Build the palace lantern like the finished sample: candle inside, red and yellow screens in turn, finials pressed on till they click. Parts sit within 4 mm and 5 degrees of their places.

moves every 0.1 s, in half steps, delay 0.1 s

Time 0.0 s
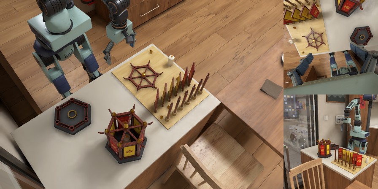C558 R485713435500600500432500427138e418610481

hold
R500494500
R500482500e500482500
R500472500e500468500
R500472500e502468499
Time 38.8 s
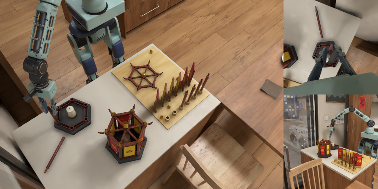C558 R404755381497598483403501523034e427638463

hold
hold
hold
R500484500
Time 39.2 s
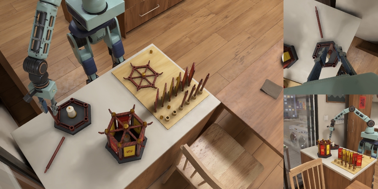C558 R404755381497598483403501523034e427638463

R500464500
R500436500
R503420501
R517424503
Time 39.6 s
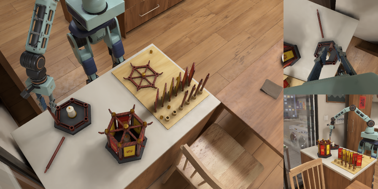C558 R404745381497598483403501523034e427634466

R538446506
R568472512500498500500
R591490519498496501500
R604500524
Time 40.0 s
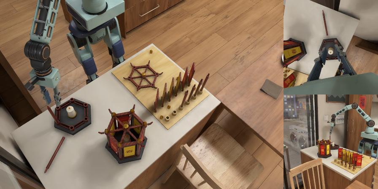C558 R415735383497598482402501522034e432627471

R610500523498498501500
R608500522500496500500
R609500524500496500500
R610500523497496499500e539486522
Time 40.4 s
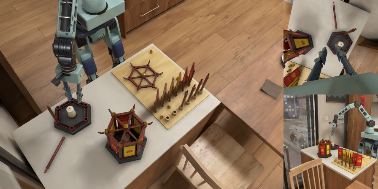C558 R438735388496598481402500519034e443622476

R610500523
R609500524500498500500
R610500523500496500500
R610500523497496499500
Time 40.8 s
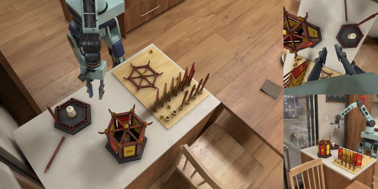C558 R462735394497598479401500517034e453619481

R608500522497498499500
R609500524498496501500
R610500523
R610500523499498498500
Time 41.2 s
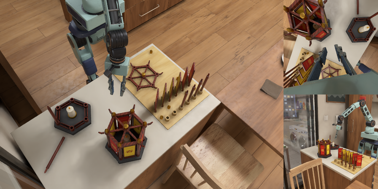C558 R486735399497597478401500514034e464619484

R608500522497496499500
R609500524
R609500524497496499500
R608500522
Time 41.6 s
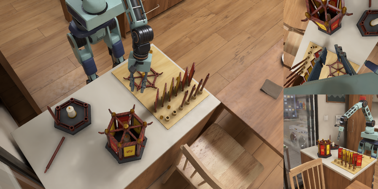C558 R509735405497597477401500513034e475621487

R608500522497496499500
R610500523
R611502525498496501500
R610500523
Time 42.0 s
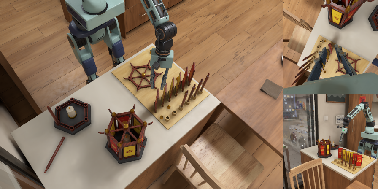C558 R533735410498597475401501510034e486626489

R608500522497496499500
R609500524
R609500524497496499500
R610502523497496499500
